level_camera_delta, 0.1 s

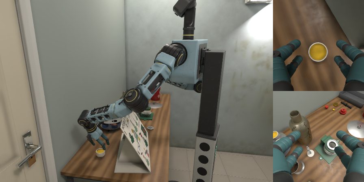R 68 383 1429, -49 58 66, 80 0 59, 67, tips 19 -42 131, 19 42 131, -19 42 131, -19 -42 131. L -218 602 963, 23 91 36, 84 0 -55, 67, tips 19 42 131, 19 -42 131, -19 -42 131, -19 42 131. Base. Camera 684, 0 28 96, 100 1 0

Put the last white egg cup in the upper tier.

R500500500500500500501t500500500i500500500m500500500r500499500 L504520507499500499501t500500500i500500500m500499500r500501500 B500500500
